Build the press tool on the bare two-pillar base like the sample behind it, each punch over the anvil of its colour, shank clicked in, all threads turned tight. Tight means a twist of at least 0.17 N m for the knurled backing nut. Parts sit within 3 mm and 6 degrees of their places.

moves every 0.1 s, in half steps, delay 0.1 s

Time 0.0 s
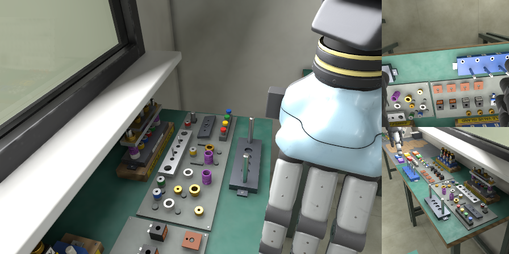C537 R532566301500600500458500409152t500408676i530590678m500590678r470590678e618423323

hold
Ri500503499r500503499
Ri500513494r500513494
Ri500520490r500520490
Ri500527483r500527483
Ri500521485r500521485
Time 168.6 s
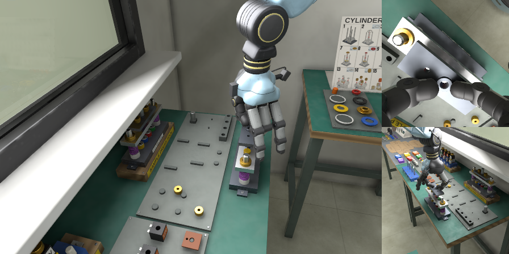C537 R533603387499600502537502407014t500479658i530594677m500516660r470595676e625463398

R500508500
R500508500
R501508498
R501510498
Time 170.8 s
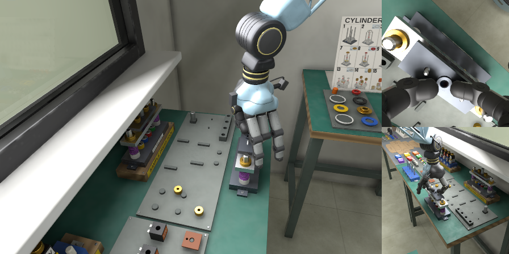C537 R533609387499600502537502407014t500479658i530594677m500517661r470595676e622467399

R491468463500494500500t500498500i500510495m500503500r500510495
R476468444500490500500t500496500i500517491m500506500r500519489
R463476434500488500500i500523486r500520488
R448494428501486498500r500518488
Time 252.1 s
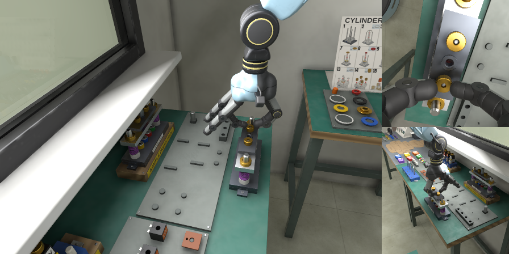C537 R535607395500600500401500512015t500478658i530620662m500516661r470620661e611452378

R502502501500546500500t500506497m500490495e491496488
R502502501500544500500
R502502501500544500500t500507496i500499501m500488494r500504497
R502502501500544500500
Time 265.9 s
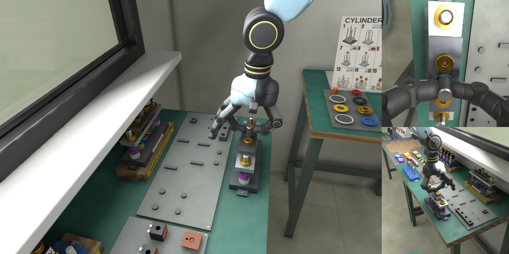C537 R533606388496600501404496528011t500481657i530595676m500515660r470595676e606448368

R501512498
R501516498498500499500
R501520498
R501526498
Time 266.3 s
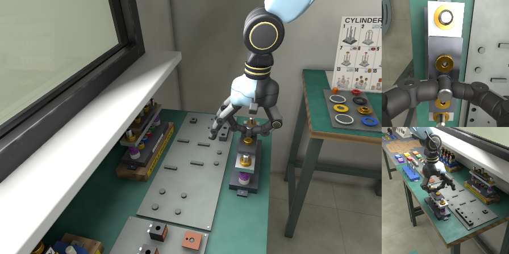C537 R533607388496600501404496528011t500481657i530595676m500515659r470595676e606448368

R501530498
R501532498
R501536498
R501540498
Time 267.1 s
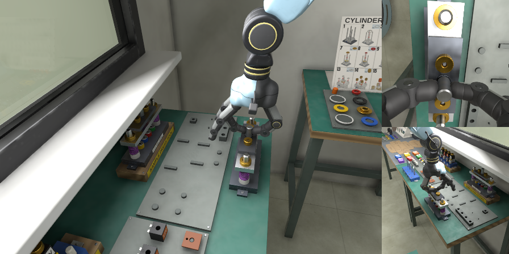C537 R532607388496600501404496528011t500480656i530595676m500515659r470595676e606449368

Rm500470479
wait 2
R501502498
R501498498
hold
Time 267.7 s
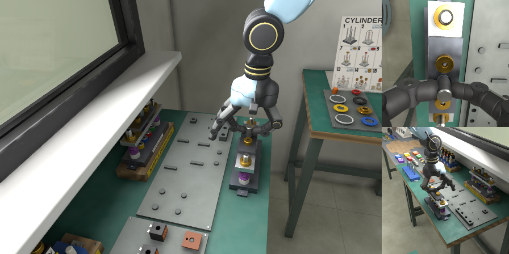C537 R533607388496600501404496528011t500480656i530595676m500515659r470594677e606448368

hold
R499496497t500517490m500472481
R499494497t500508496m500486493
R498490499499500497500t500499500m500499500
R500484500m500500499
R500474500m500500499
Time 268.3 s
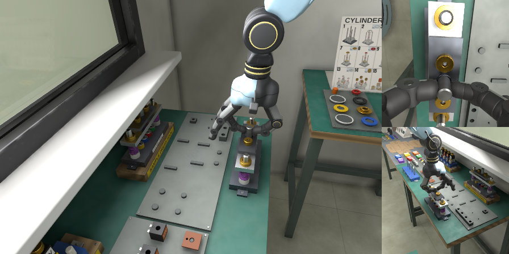C537 R533606388496600500404496528013t500480658i530595676m500516661r470594677e606448368

R500462500t500500499m500500499
R500452500499500497500t500499499m500501499
R501448498i500505497m500502500r500506497
R510444485499500497500t500495500i500516492m500506500r500517491
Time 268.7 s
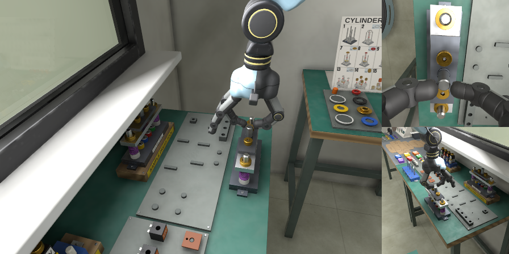C537 R533600388497600500404497528015t500478657i530595676m500516660r470594677e609445366

R521440466501500498500t500492501i500517491m500509501r500517491
R531440446499500497500t500490501i500519488m500511500r500516490
R536442438499500497500t500489501i500515489m500511500r500514490
R539448437t500488506i500511491m500511503r500511491
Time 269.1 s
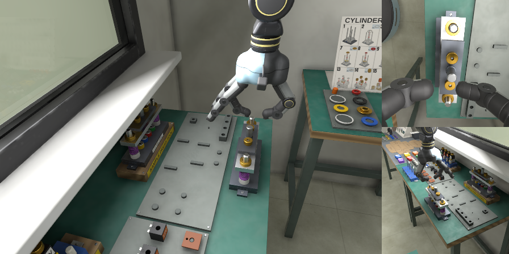C537 R536588382499600500404499528030t500472657i530613666m500525660r470612667e615436360

R539454437499500497500t500488511m500511509r500508493
R533462443t500493508i500503497m500509508
R526472453499500497500t500496504
R514484474499500497500
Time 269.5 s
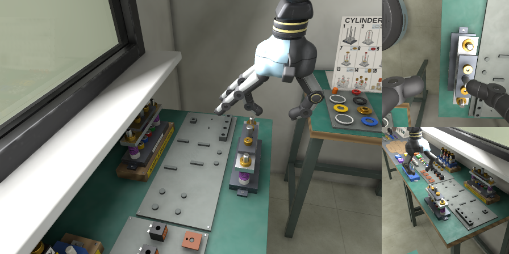C537 R543578369499600500404499528058t500458666i530623658m500539668r470624658e623427351

R506494489
hold
hold
hold
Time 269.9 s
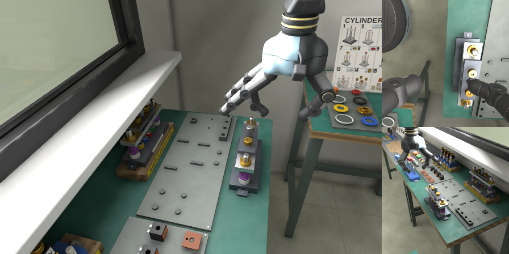C537 R545576366500600500404500528061t500457668i530624657m500541669r470624657e625425348

hold
hold
hold
hold
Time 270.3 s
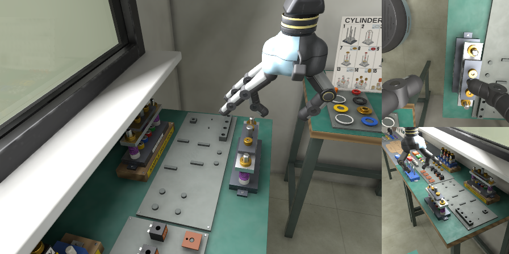C537 R545576366501600500404501528060t500457667i530624657m500541669r470624657e625425348

hold
hold
hold
hold
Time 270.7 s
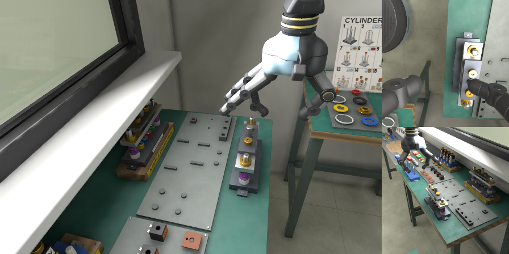C537 R545576366501600500404501528060t500457667i530624657m500541669r470624657e625425348

done
